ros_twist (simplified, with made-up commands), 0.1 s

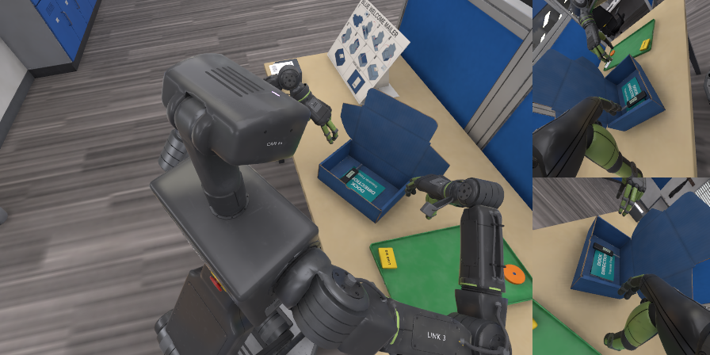R 506 -192 909, 7 -6 -100, 41 91 -2, 69, tips 15 4 125, 24 88 125, 6 88 125, -10 41 65, -22 40 59. L 494 201 928, 17 0 -99, -17 98 -2, 96, tips 15 12 123, 23 -106 124, 6 -106 125, -10 -40 66, -22 -39 60. Base. Camera -75 -252 1664, 34 48 -81, 75 -66 -7

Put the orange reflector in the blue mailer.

right_twist: {linear: {x: 0.038, y: -0.223, z: -0.035}, angular: {x: 0.03, y: -0.13, z: -0.42}}
right_gripper: {position: 0.069}
right_thumb: {thumb_x: 0.000, thumb_y: 0.000, thumb_z: 0.000}
right_index: {index_x: 0.000, index_y: 0.000, index_z: 0.000}
right_middle: {middle_x: 0.000, middle_y: 0.000, middle_z: 0.000}
right_ring: {ring_x: 0.000, ring_y: 0.000, ring_z: 0.000}
right_little: {little_x: 0.000, little_y: 0.000, little_z: 0.000}
left_twist: {linear: {x: 0.000, y: 0.000, z: 0.000}, angular: {x: 0.00, y: 0.00, z: 0.00}}
left_gripper: {position: 0.096}
left_thumb: {thumb_x: 0.000, thumb_y: 0.000, thumb_z: 0.000}
left_index: {index_x: 0.000, index_y: 0.000, index_z: 0.000}
left_middle: {middle_x: 0.000, middle_y: 0.000, middle_z: 0.000}
left_ring: {ring_x: 0.000, ring_y: 0.000, ring_z: 0.000}
left_little: {little_x: 0.000, little_y: 0.000, little_z: 0.000}
cmd_vel: {linear: {x: 0.000, y: 0.000}, angular: {z: 0.00}}
